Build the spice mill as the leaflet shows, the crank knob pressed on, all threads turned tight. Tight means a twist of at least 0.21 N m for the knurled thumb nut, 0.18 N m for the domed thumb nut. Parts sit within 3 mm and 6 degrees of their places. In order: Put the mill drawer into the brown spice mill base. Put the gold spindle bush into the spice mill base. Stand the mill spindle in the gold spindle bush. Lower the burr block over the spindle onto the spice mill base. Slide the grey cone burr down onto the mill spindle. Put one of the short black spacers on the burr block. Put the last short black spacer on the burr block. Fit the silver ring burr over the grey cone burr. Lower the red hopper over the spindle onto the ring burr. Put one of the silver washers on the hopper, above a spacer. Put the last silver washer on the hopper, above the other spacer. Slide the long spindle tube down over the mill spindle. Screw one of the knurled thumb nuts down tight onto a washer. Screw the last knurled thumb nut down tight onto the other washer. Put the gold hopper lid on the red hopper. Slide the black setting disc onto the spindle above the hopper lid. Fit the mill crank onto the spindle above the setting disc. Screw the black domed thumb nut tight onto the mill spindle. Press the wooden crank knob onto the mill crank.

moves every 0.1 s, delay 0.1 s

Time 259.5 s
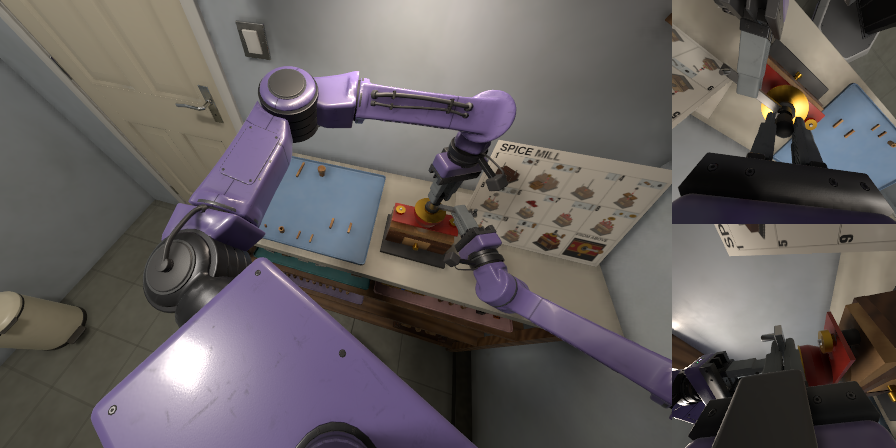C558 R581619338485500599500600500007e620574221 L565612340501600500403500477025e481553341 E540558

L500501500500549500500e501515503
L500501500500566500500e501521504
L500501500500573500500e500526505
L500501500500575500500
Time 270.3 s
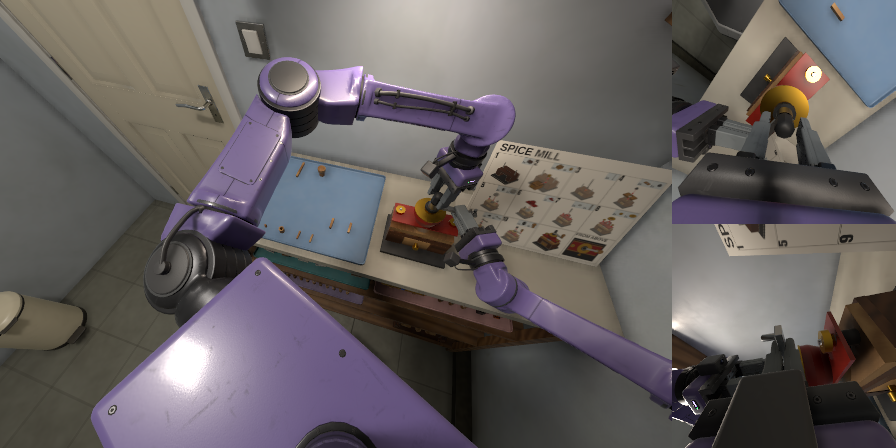C558 R581619338485500599500600500007e620574220 L565613340500600500463500593038e482549340 E540558

L500500500500425500500e502480490
L500500500500425500500
L500500500500425500500e504480488
L500499500500433500462
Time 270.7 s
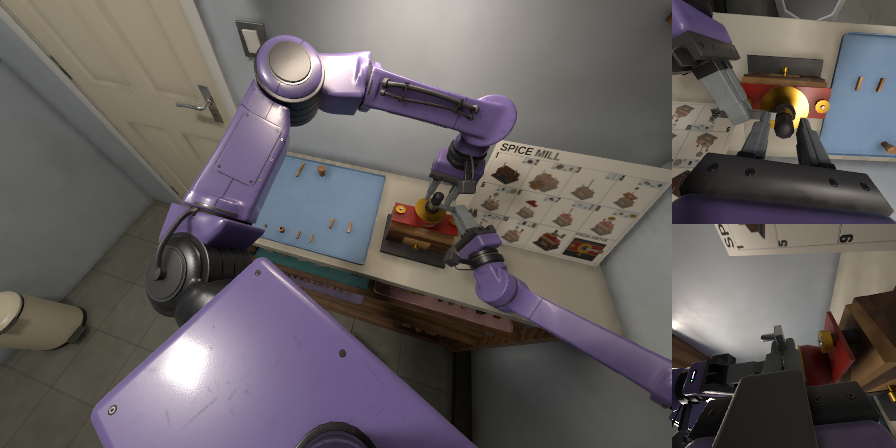C558 R581619338485500599500600500007e620574220 L565613340500600500402500519038e484540335 E540558

L500499500500475500500
L500500500500522500500e497507505
L500500500500558499500
L499500500500572499500e493523515
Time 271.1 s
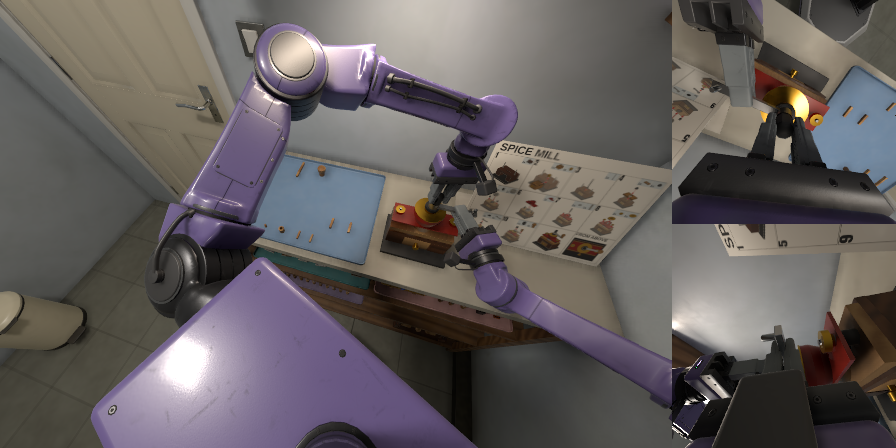C558 R581619338485500599500600500007e620574221 L565613340500600500400500509024e484538334 E540558

L499500500500575500500
L500501500500576500500e496525512
L500502500500575500500
L500503500500575500500e498526510
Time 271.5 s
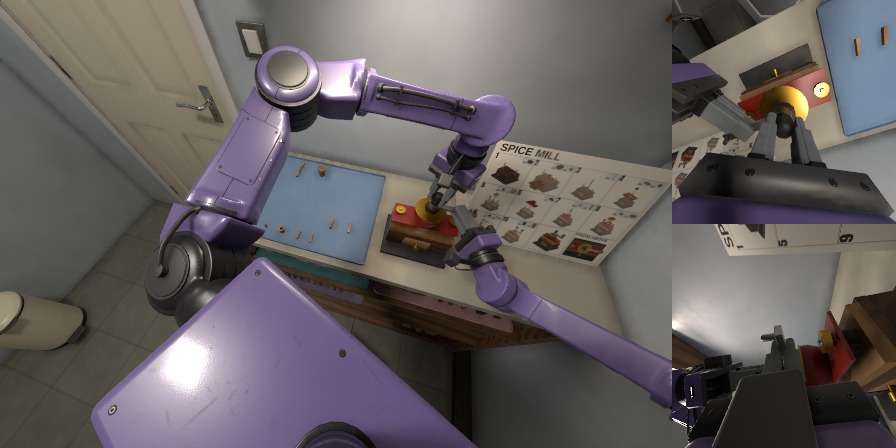C558 R581619338485500599500600500007e620574220 L565613340500600500444500583024e482545339 E540558

L500503500500575500500
L500503500500576500500e500525507
L500503500500576500500e500525506
L500503500500575500500
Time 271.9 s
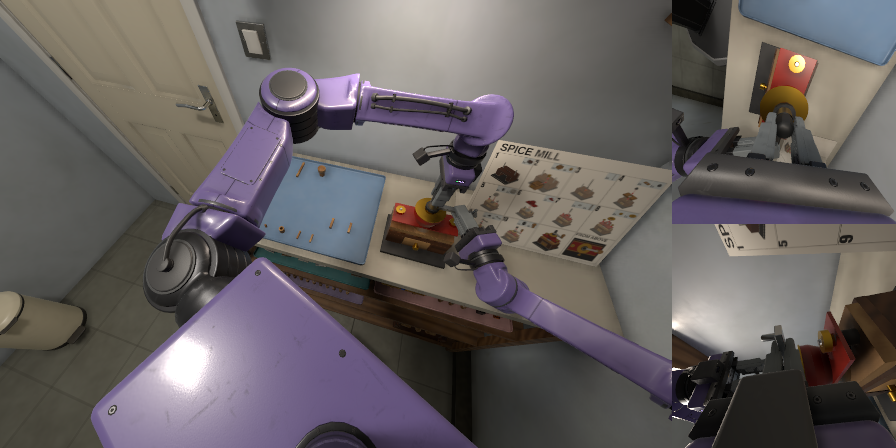C558 R581619338486500599500600500007e620574221 L565613340500600500529500596024e482553342 E540558

L500503500500575500500e501523504
L500503500500575500500e500524504
L500503500500576500500
L500503500500576500500e501524502
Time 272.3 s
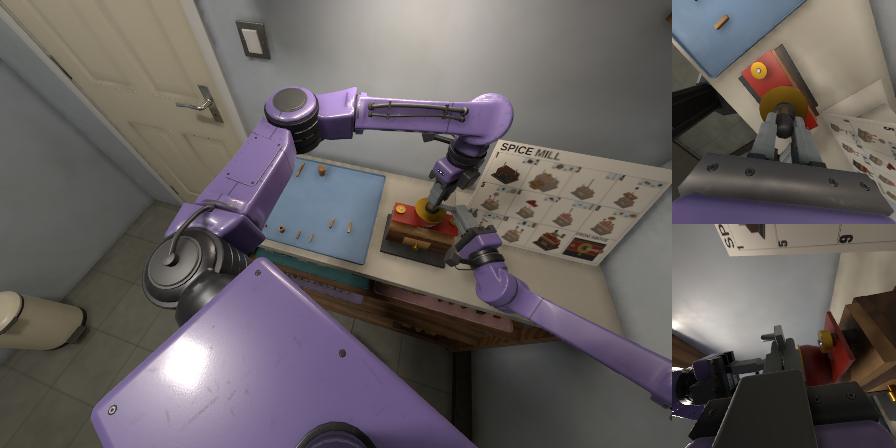C558 R581619338485500599500600500007e620574220 L565614340500600500592500538024e481561343 E540558

L500503500500576500500
L500503499500575500500e503525500
L500503500500575500500
L500503500500575500500e505526498
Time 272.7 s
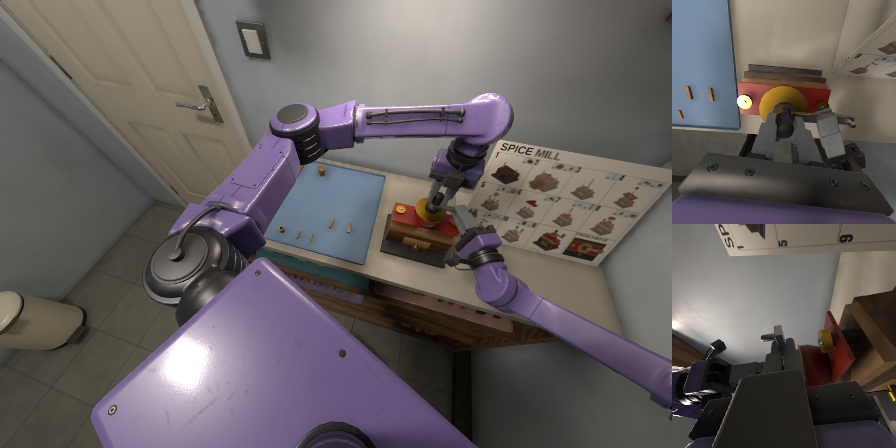C558 R581619338485500599500600500007e620574221 L565613340500600500588500452024e482568344 E540558

L500503500500576500500
L500503500500576500500e503523497
L500503499500576500500e504524496
L500503499500575500500
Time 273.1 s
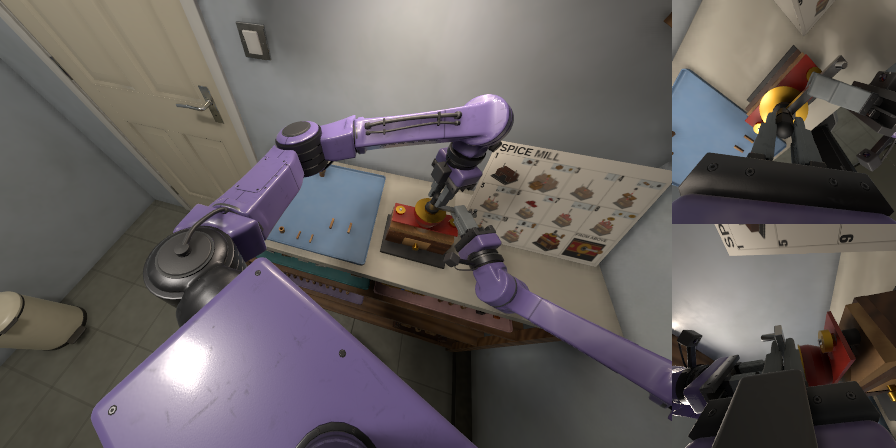C558 R581620338485500599500600500007e620574221 L565614341500600500518500402024e483576343 E540558

L500501500500575500500e506524494
L500500500500571500500
L500500500500551500500
L500500500500527500500
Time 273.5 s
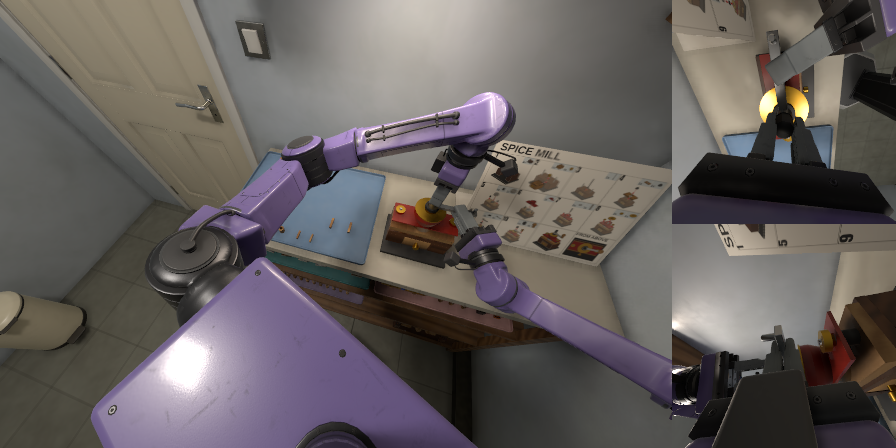C558 R581619338485500599500600500007e620574220 L565613340500600500437500422024e485583341 E540558

hold
hold
hold
L500500499500476500514e498494502
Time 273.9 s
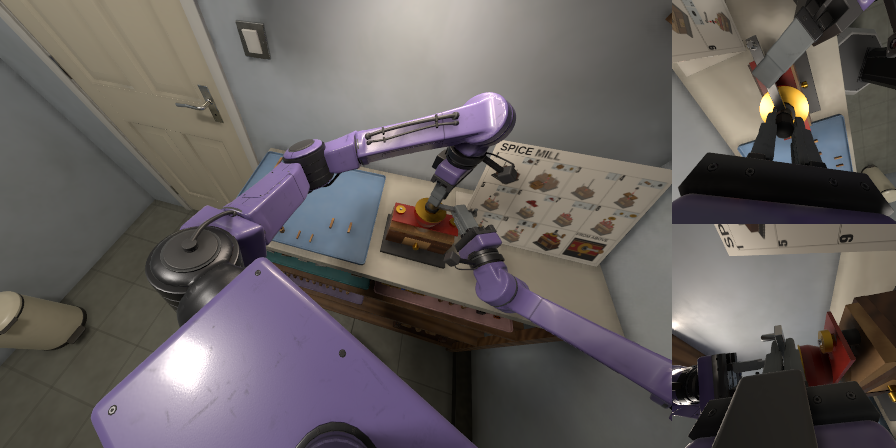C558 R581619338485500599500600500007e620574221 L565613340500600500426500432024e486584341 E540558

L500500499500451500500
L500500500500431500500e494480506
L499500500500426500500e496480505
L499500500500425500500
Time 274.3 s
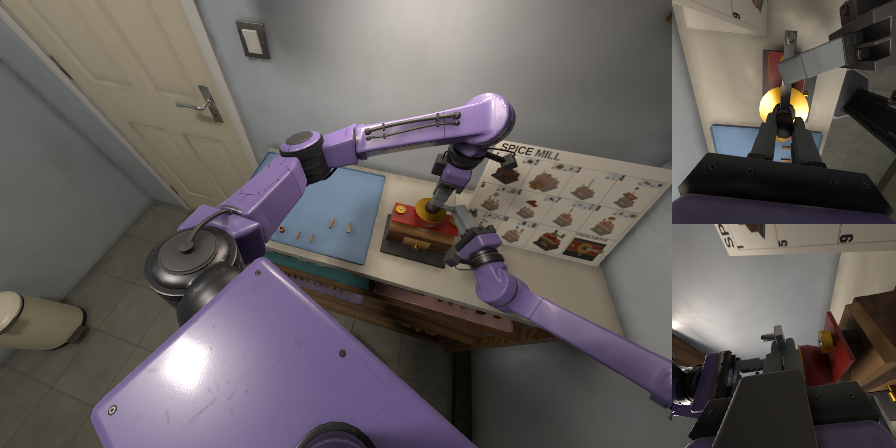C558 R581619338485500599500600500007e620574221 L565613340500600500473500404024e484581342 E540558

L500500500500425500500e495477504
L500500500500425500500e497478503
L500499500500425500500
L500499500500424500500e498478501
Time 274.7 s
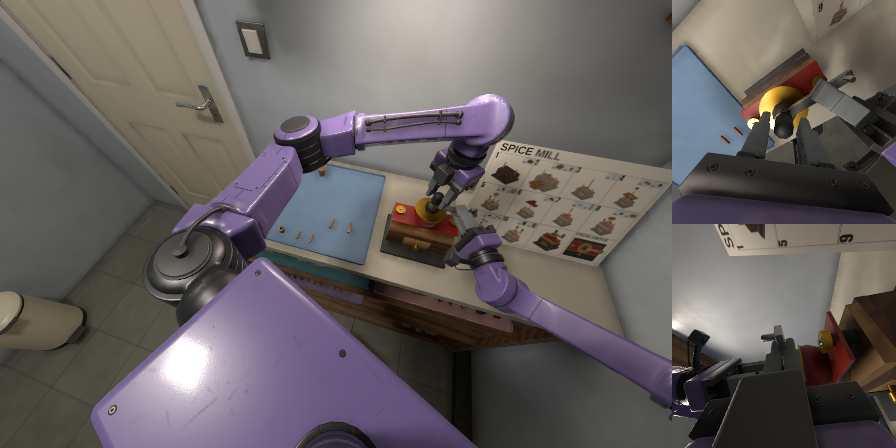C558 R581619338485500599500600500007e620574220 L565614340500600500557500418038e483573343 E540558

L500499500500424500500
L500500500500425500500e497481500
L500499500500425500500
L499500500500425500500e497481499
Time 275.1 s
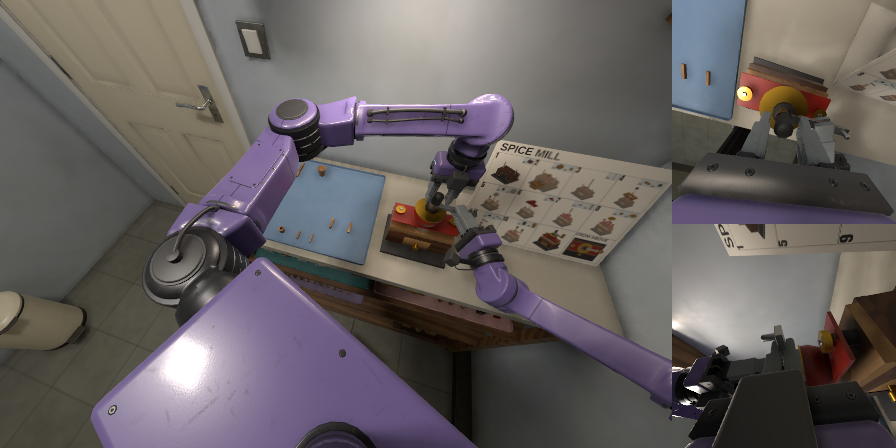C558 R581619338485500599500600500007e620574220 L565614340500600500600500494038e482566343 E540558

L499500500500425500500
L500500500500425500500e498481497
L500499500500425500500
L500500500500424500500e501479495
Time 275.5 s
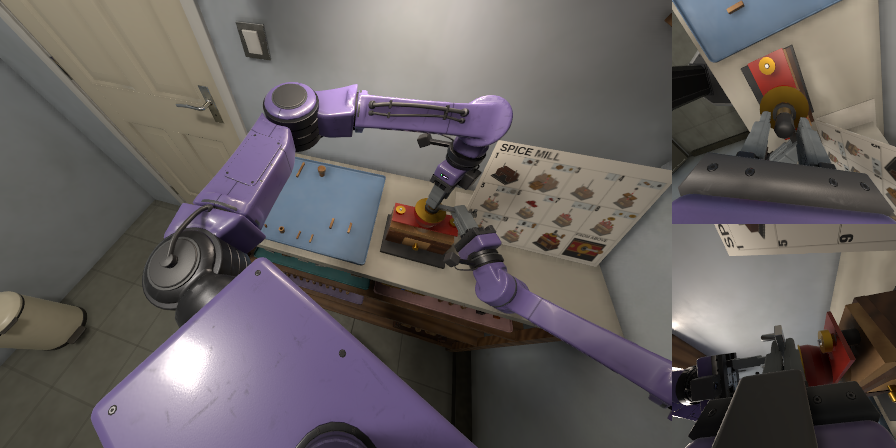C558 R581619338485500599500600500007e620574221 L565614340500600500568500573038e481559343 E540558

L500499500500424500500
L500500500500425500500e501478493
L500499500500425500500
L500500500500425500500e502480492
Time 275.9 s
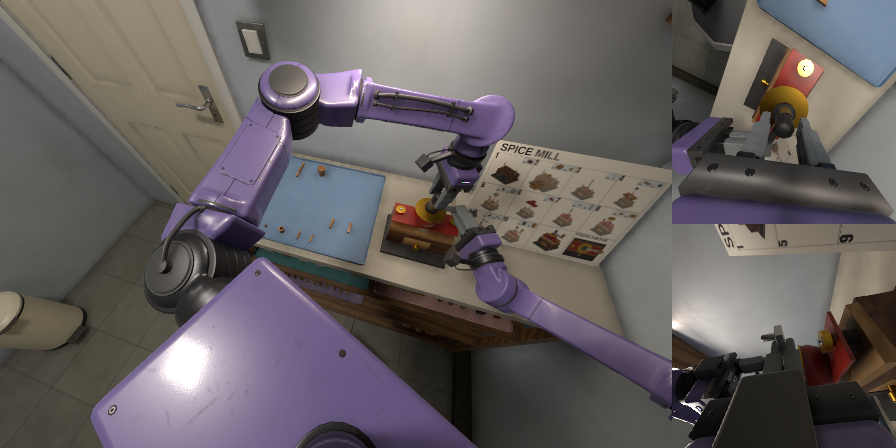C558 R581619338485500599500600500007e620574220 L565613340500600500485500599038e482551341 E540558

L500499500500425500500
L500500500500425500500e503480490
L500499500500425500500
L500500500500425500500e504479487
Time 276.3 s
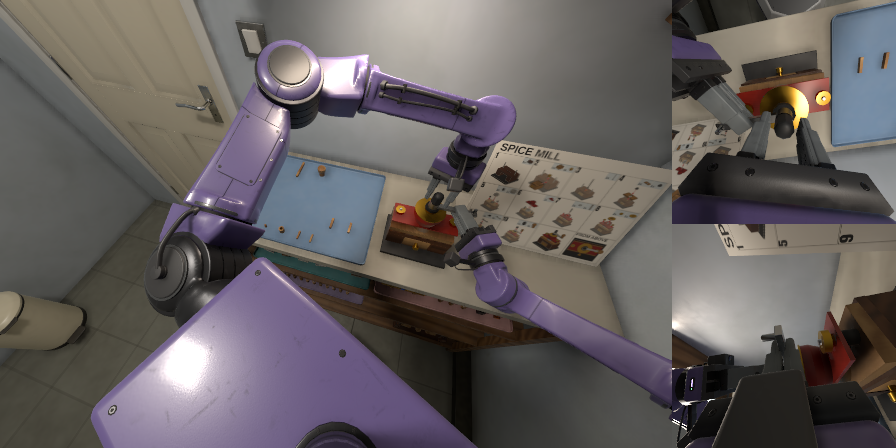C558 R581619338485500599500600500007e620574220 L565613340500600500414500551038e483543337 E540558

L500499500500433500462
L500500500500474500500
L500500500500521499500e497507506
L499500500500558499500
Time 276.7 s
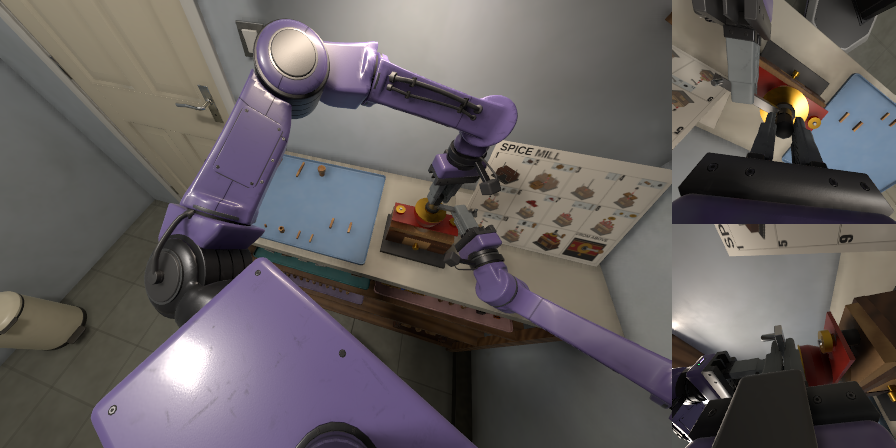C558 R581619338485500599500600500007e620574221 L565613340500600500400500493025e485537333 E540558

L499500500500572500500e493524515
L499501500500575500500
L500502500500575500500e496525512
L500504500500575500500e498525511
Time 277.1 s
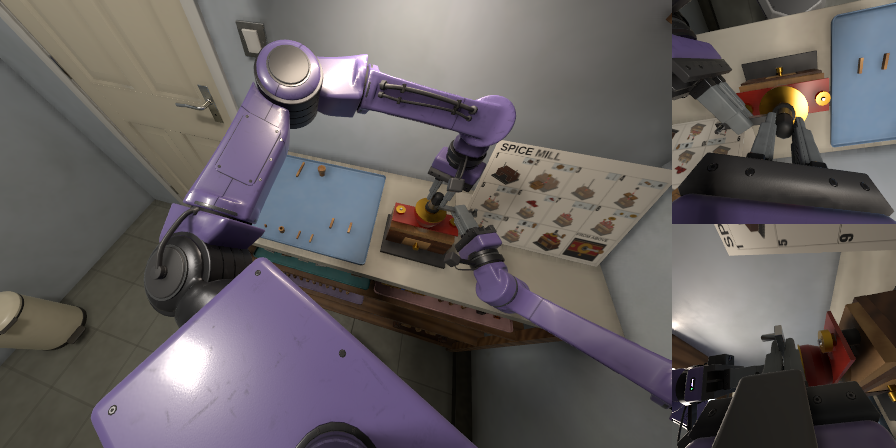C558 R581619338485500599500600500007e620574220 L565613340500600500427500568025e483543337 E540558

L500506500500576500500e498528511
L500506500500576500500e498526509
L500506500499576500500e498527508
L500506500499575501500e499525506
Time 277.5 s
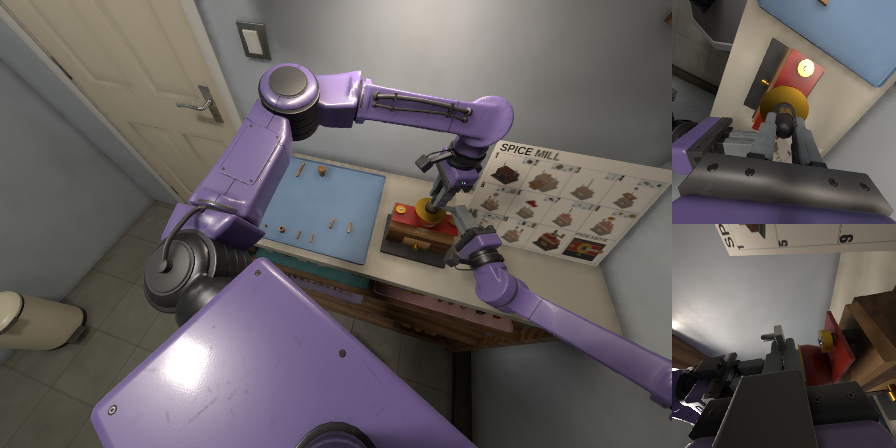C558 R581619338485500599500600500007e620574221 L566614340500600500507500600025e482551341 E540558

L500506500500575501500e500525505
L500506500500575500500e501523504
L500506500500576500500e499525504
L500506501500576500500e502524503
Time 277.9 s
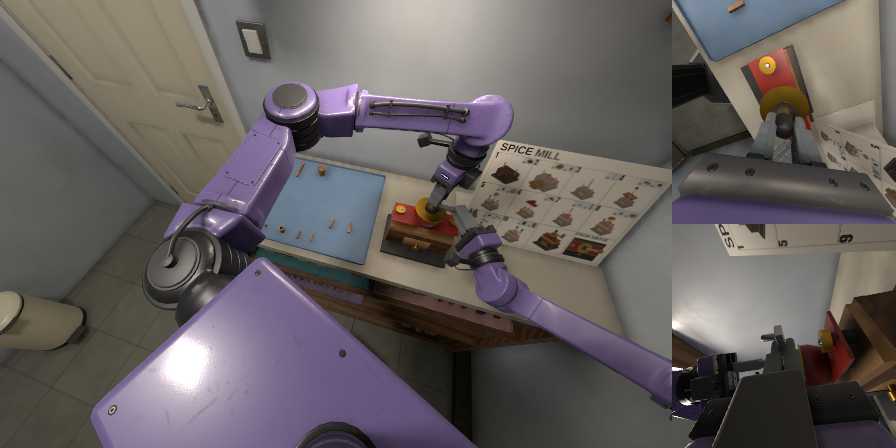C558 R581619338485500599500600500007e620574221 L566613340500600500582500558025e482558343 E540558

L500506501500576501500e501525502
L500506501500575501500e502524501
L500506500500575500500e502524501
L500506500500575500500e501523500
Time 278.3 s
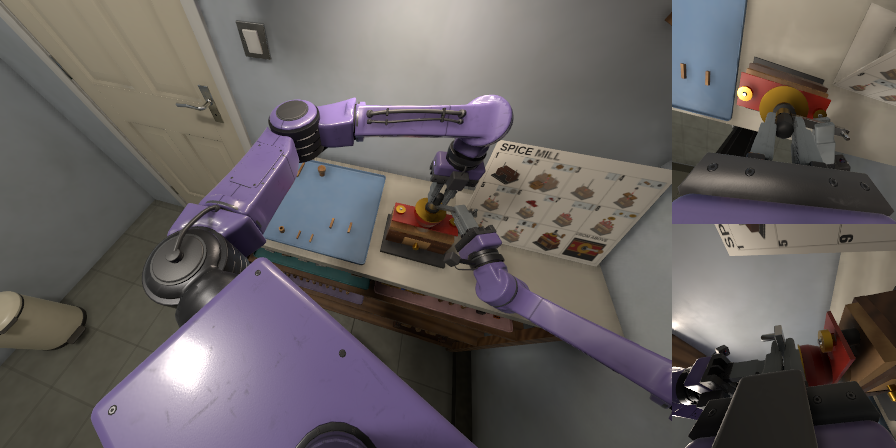C558 R581619338485500599500600500007e620574221 L565614341500600500592500462025e482568344 E540558

L500506500500576500500e502525499
L500506500500576501500e502524498
L500506500500576501500e503525497
L500506500500575501500e504525496
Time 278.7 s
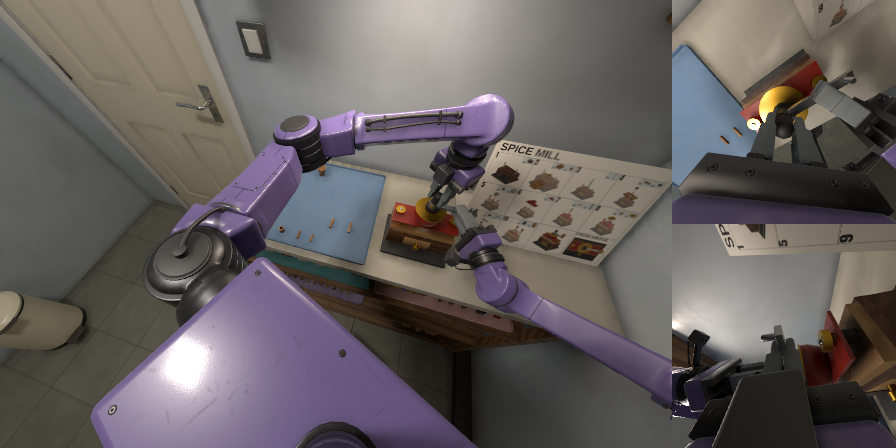C558 R581619338485500599500600500007e620574221 L565614340500600501528500404025e483575343 E540558

L500506500500575501500e505525495
L500503500500575501500e506524494
L500500501499572501500
L500500501499551500500
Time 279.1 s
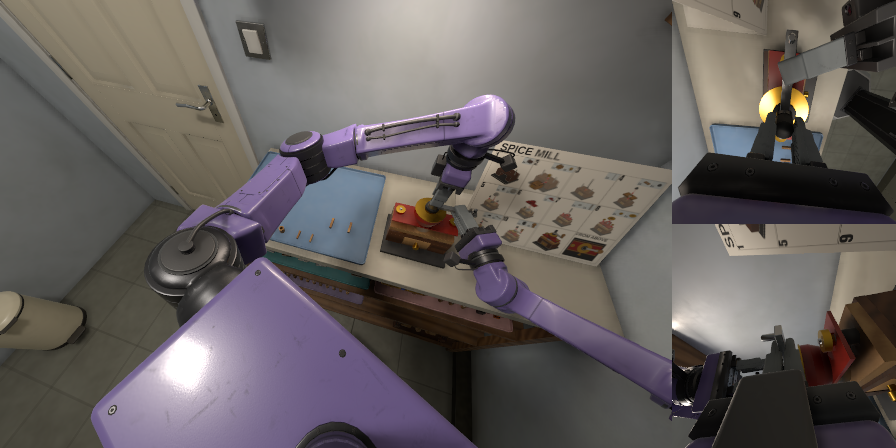C558 R581619338485500599500600500007e620574221 L565614340500600501453501412025e484581342 E540558

L500500500500527500500
hold
hold
hold
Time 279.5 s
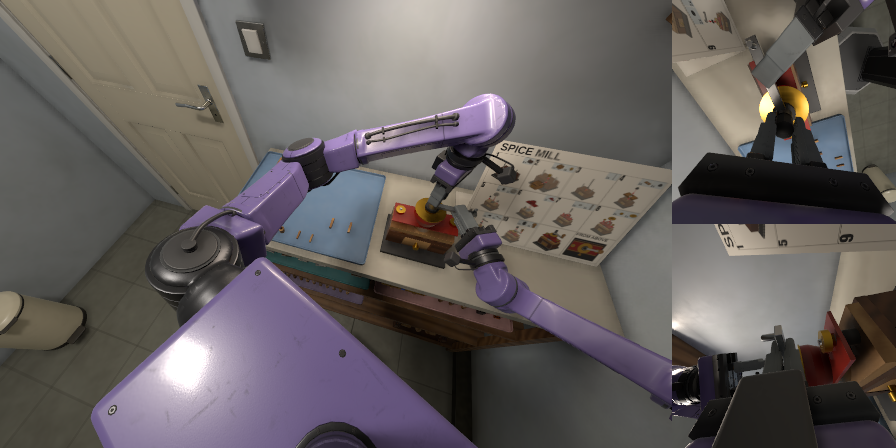C558 R581619338485500599500600500007e620574220 L565614340500600500426500433025e485584341 E540558

L500500500500477500513
L500500500500454500500e496486504
L500499500500436500500
L500499500500431499500e496483504
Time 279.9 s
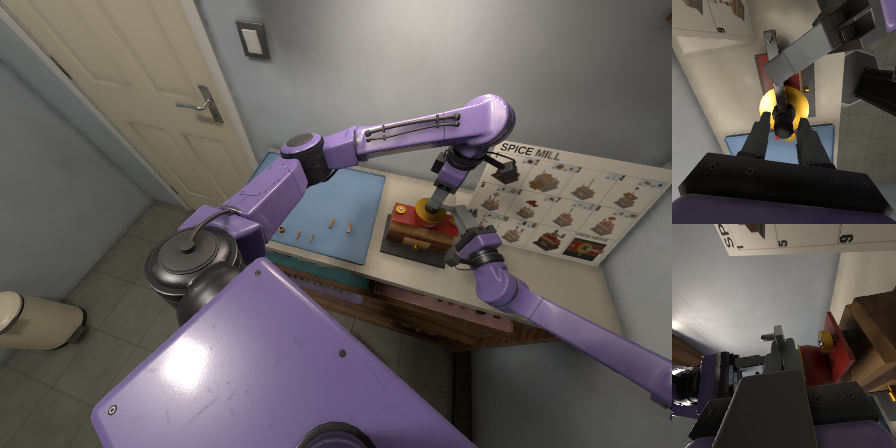C558 R581619338485500599500600500007e620574220 L565614340500600501451500413038e485582341 E540558

L500499500500430499500
L500500500500430500500
L500500500500430500500e495479503
L500500500500430500500
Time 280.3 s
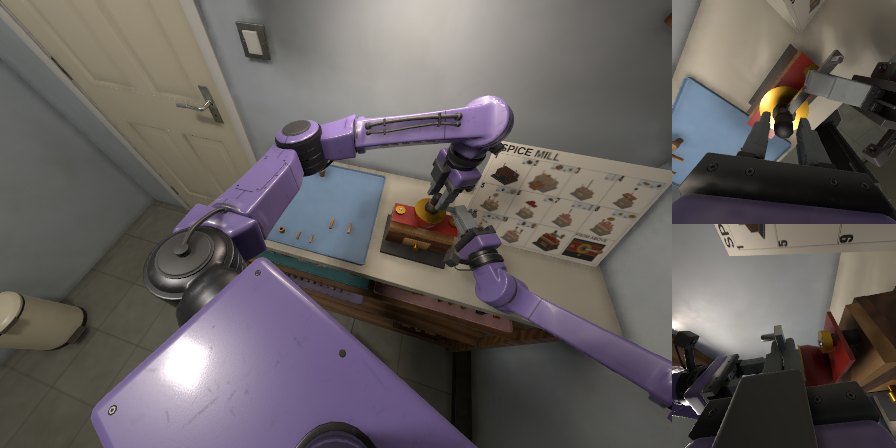C558 R581620338485500599500600500007e620574220 L565614340500600500530500405038e483575343 E540558

L500500500500430500500e498484501
L499499500500430500500
L499500500500430500500e498481500
L499500500500430500500
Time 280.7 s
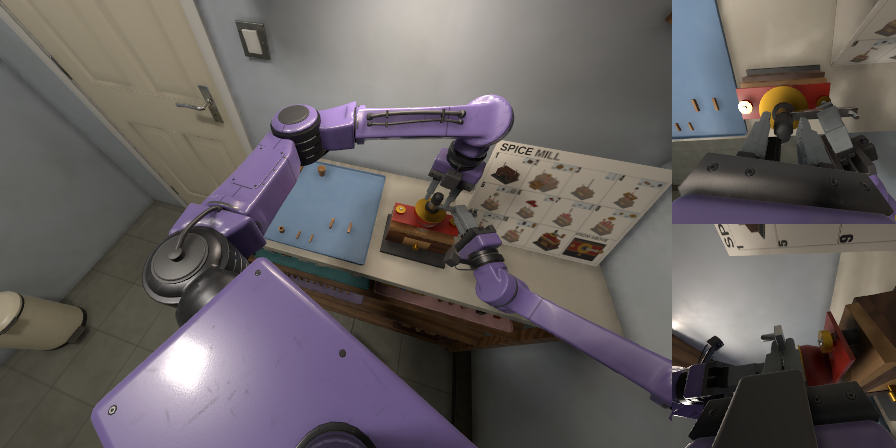C558 R581619338485500599500600500007e620574220 L565614340499600500591501458038e482568343 E540558

L500500500500430500500e497482499
L500499500500430500500
L500500500500430500500e498483498
L500500500500430500500
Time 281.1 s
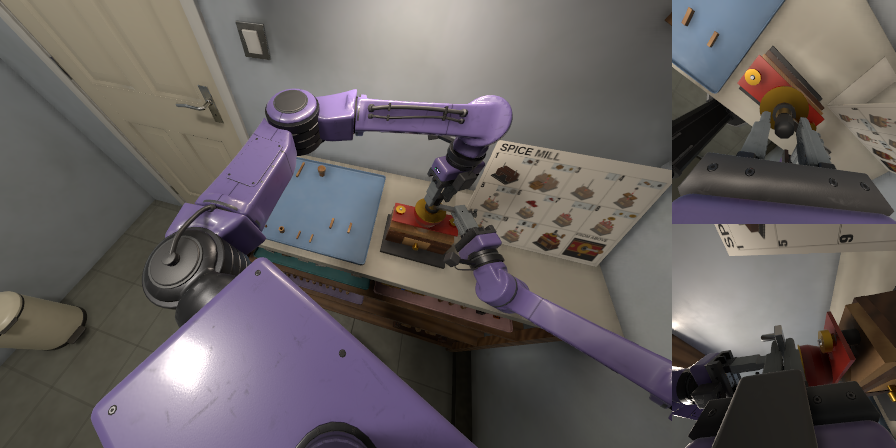C558 R581619338485500599500600500007e620574220 L565614340500600500592500539038e482561343 E540558

L500500500500430500500e500481496
L500499500500430500500
L500499500500430500500e501481495
L500499500500430500500
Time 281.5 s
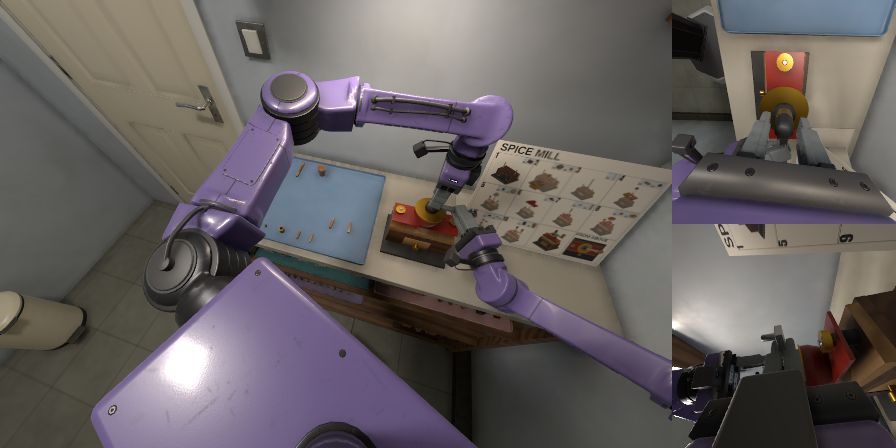C558 R581619338485500599500600500007e620574220 L565614340500600500534500594038e482554342 E540558

L500500499500430500500e502481493
L500500499500430500500
L500500500500430500500e503480491
L500499500500430500500
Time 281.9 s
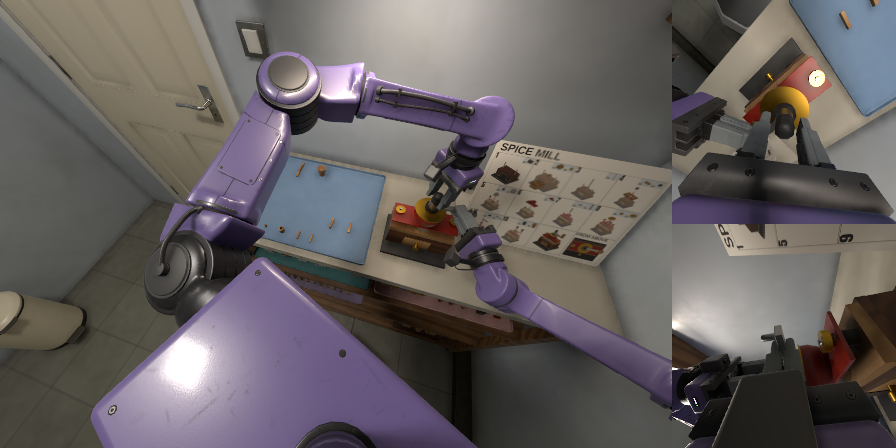C558 R581619338485500599500600500007e620574220 L565614340500600500453500588038e482547339 E540558

L500499500500430500500e504480490
L500499500500430500500
L500500500500430500500e505481487
L500500501500438500462
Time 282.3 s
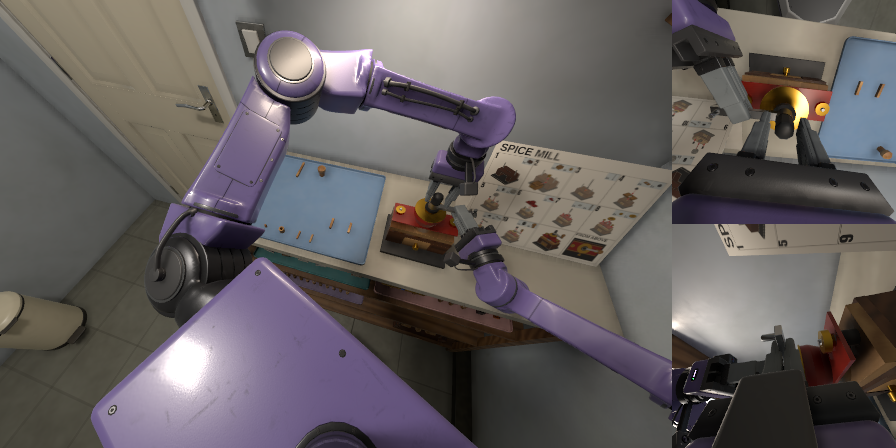C558 R581619338485500599500600500007e620574220 L565614340500600500403500525038e484540336 E540558

L500500500500477500500
L500499500500522500500e497508506
L499499500500556500500
L499500500500570500500e493522515
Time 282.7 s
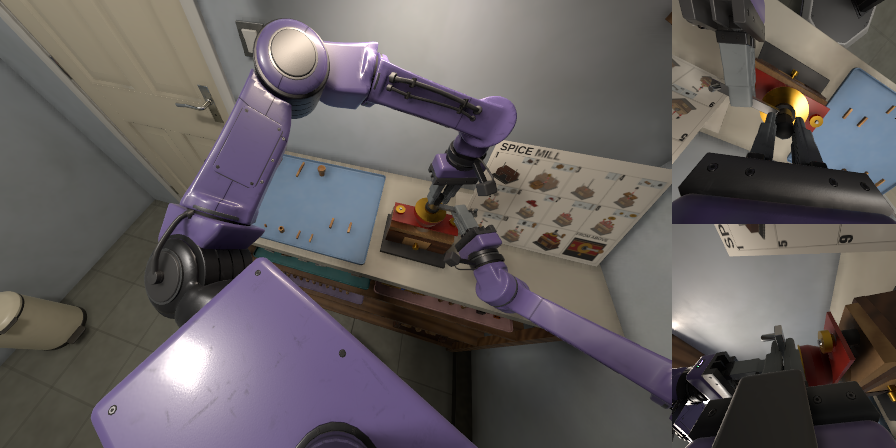C558 R581619338485500599500600500007e620574221 L565614340500600500400500506025e485536333 E540558

L499500500500573500500
L500502500500573500500e495525513
L500504500500573500500
L500505500500573500500e497527511
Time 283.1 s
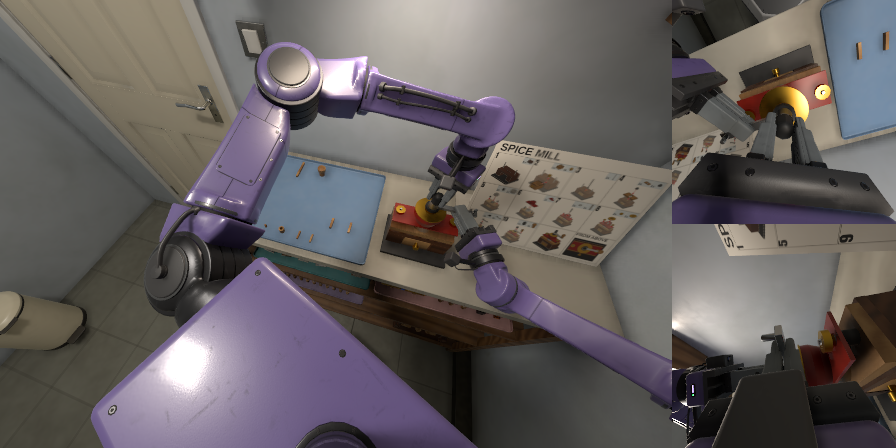C558 R581619338485500599500600500007e620574220 L565614340500600500439500579025e483544338 E540558

L500506500499573500500e498525509
L500506500499573500500e499525508
L500506500499573500500e499524507
L500506500500573500500e499526507
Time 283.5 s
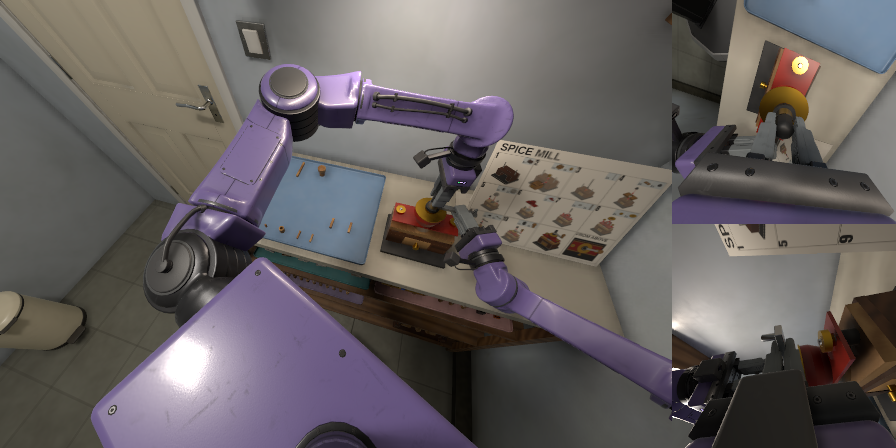C558 R581619338486500599500600500007e620574221 L566614340500600500521500598025e482552341 E540558

L500506500500573500500e501524505
L500506500500573500500e501523504
L500506500500573501500e501523503
L500506500500573501500e500525503
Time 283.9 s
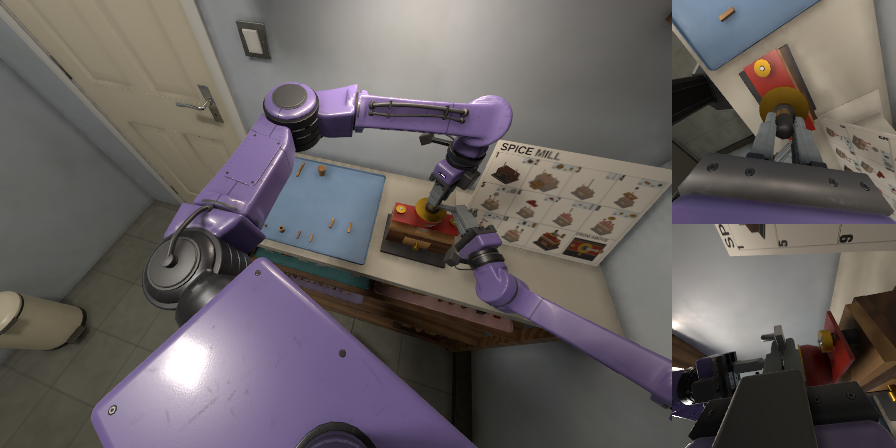C558 R581619338486500599500600500007e620574221 L565614341500600500588500548025e482559343 E540558

L500506500500573501500e501524502
L500506500499573500500e502522501
L500506500499574500500e501523501
L500506500500574500500e501523500
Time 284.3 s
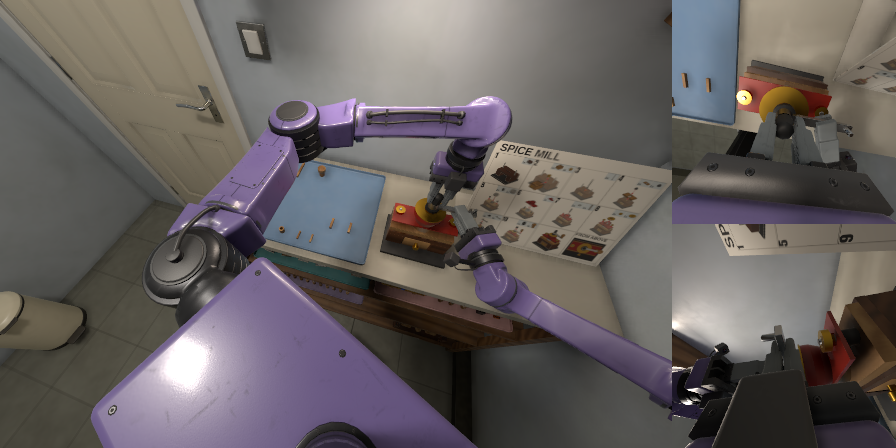C558 R581619338486500599500600500007e620574221 L566614341500600500593500464025e482566344 E540558

L500506500500574501500e502523499
L500506499500573501500e502524498
L500506500500573501500e504524497
L500505500499573500500e505525496
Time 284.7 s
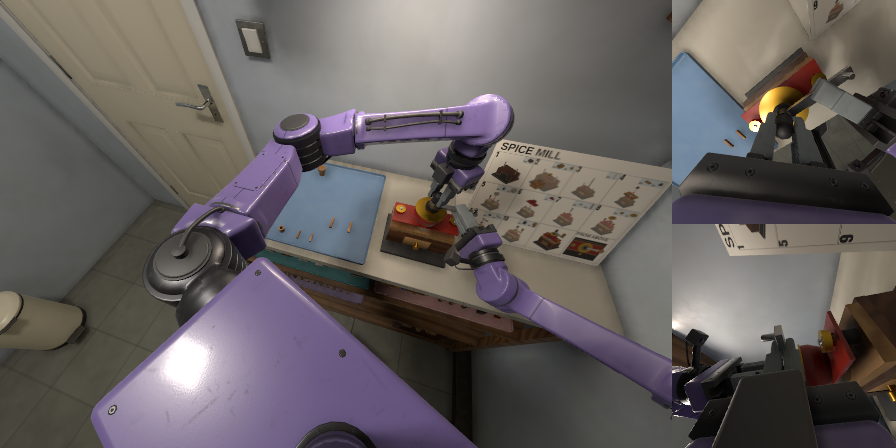C558 R581619338485500599500600500007e620574221 L565614341500600501533501406025e483573344 E540558

L500503500499573500500e504522496
L500500500500569500500
L500500499500549500500
L500499499500526500500
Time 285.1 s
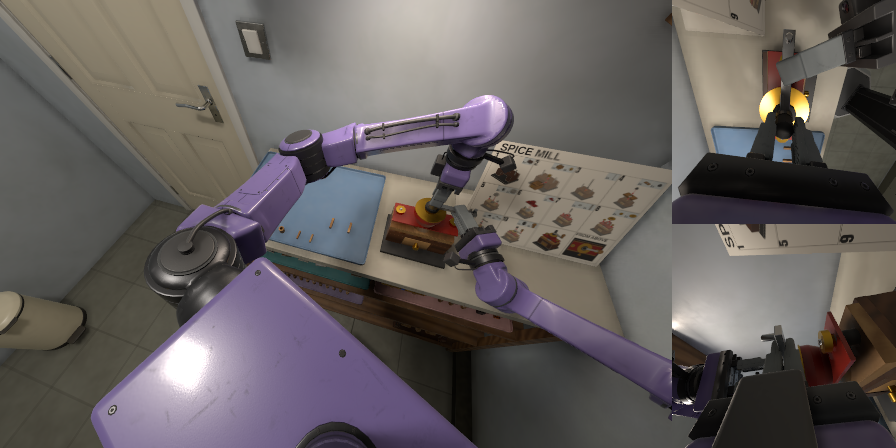C558 R581619338485499599500600501007e620574221 L565614340500600500452500412025e484580342 E540558

L500499499500509500500
hold
hold
L499499499500477500513e500496501
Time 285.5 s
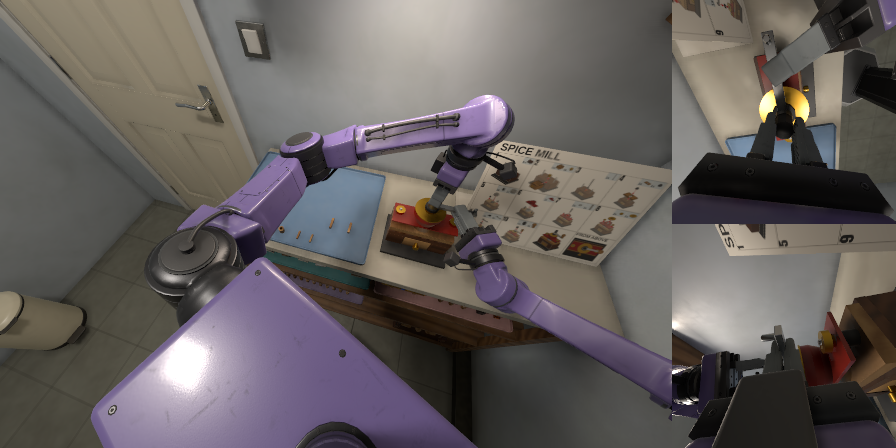C558 R581619338485500599500600500007e620574220 L565614340500600500440500420025e484581342 E540558

L499499499500454500500
L499499500500436500500e495483504
L500500500500431500500
L500500500500430500500e496480503
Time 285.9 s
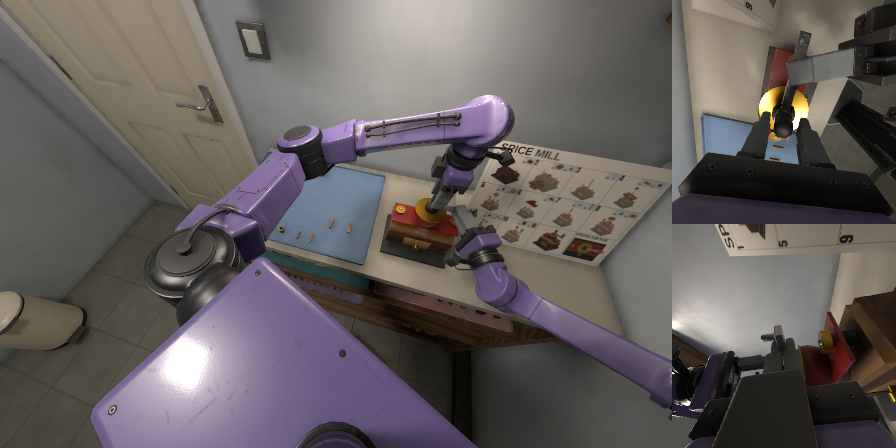C558 R581619338485500599500600500007e620574220 L565614340500600500488500401038e484578342 E540558

L500500500500430500500
L500500500500431500500e497483502
L500500500500430500500
L500500500500430500500e499481500
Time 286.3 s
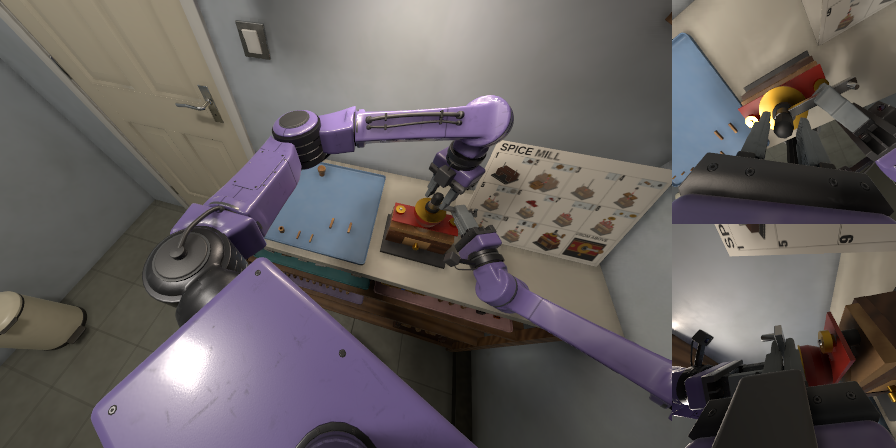C558 R581619338485500599500600500007e620574220 L565614340500600500564500424038e482571343 E540558

L499500500500430500500
L499499500500430500500e499481499
L500499500500430500500
L500499500500430500500e499482498
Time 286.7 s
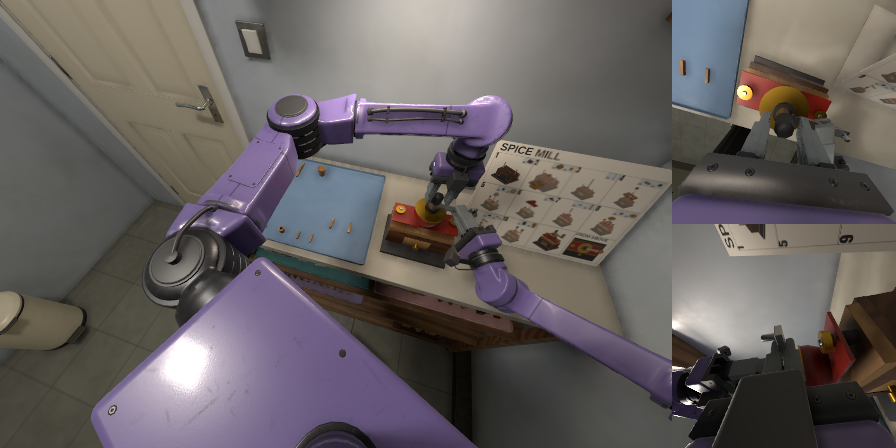C558 R581619338485500599500600500007e620574220 L565614340500600500600500496038e482564343 E540558

L500499500500431500500
L500500500500431500500e500482497
L499500500500430500500
L500500500500430500500e501481495
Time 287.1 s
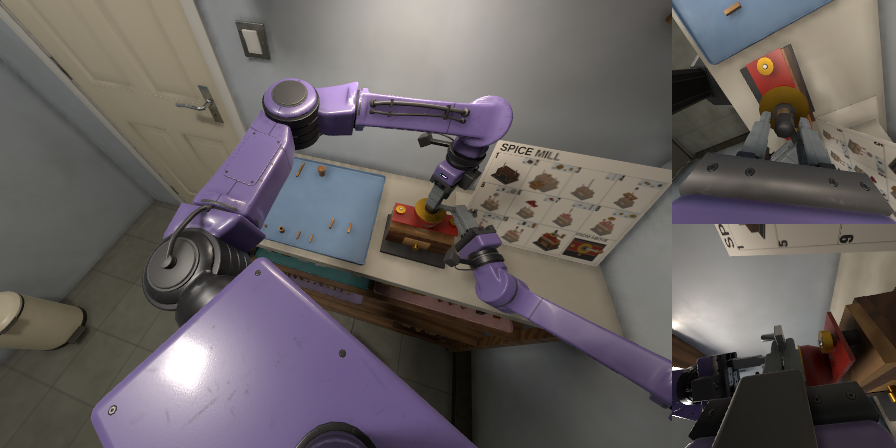C558 R581619338485500599500600500007e620574220 L565614340500600500571500571038e482557342 E540558

L500499500500438500462
L500500500500477500500e500496499
L500500500500523500500
L499500500500557500500e500518505
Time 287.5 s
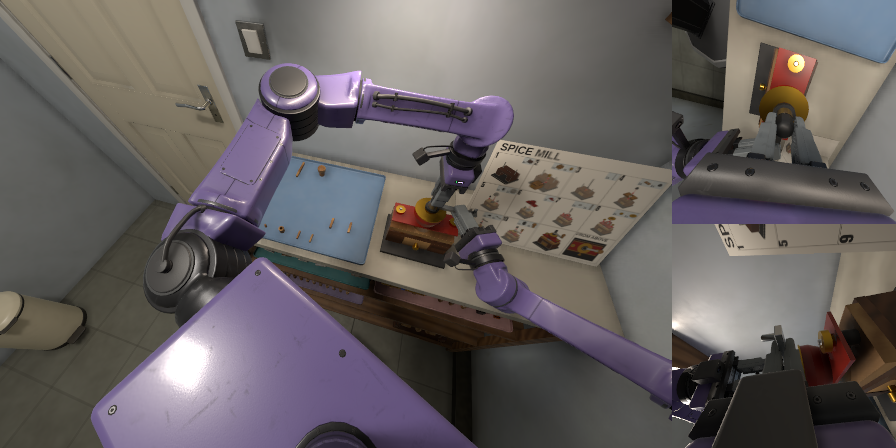C558 R581619338485500599500600500007e620574220 L565614340500600500523500597024e482551341 E540558

L499500500500571500500
L500501500500573500500e499525505
L500502500500574500500
L500501500500574500500
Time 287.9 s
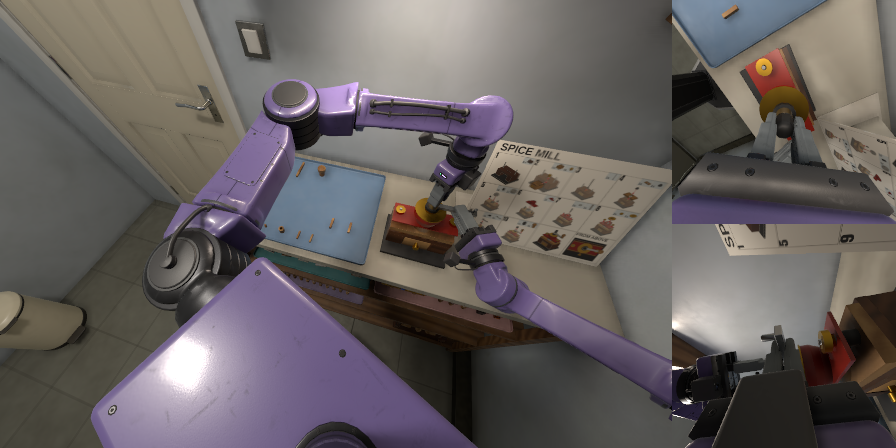C558 R581619338485499599500600501007e620574220 L565614340499600500586501551024e482558342 E540558

L500500500500570499500e499520503
L500500500500549499500
L500500500500526499500
hold
